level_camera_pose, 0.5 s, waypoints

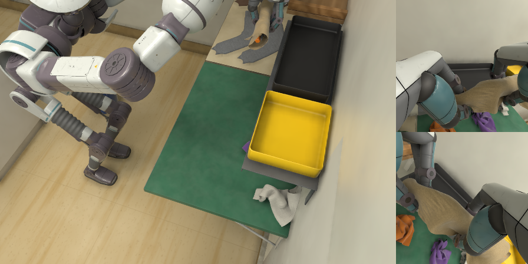R 206 684 873, 5 97 -22, 96 -11 -26, 6, tips 22 38 153, 29 65 154, 6 65 154. L 247 689 976, -19 72 -67, -92 11 38, 0, tips 20 -34 152, 30 -53 151, 7 -52 150. Base. Camera 1918, -1 83 56, 100 1 0
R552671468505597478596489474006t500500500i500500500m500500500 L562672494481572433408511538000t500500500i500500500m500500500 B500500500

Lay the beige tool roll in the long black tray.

R584673456507599485596489473000t501517495i500490496m500494498 L594672481486580441408512538000t503483495i498511494
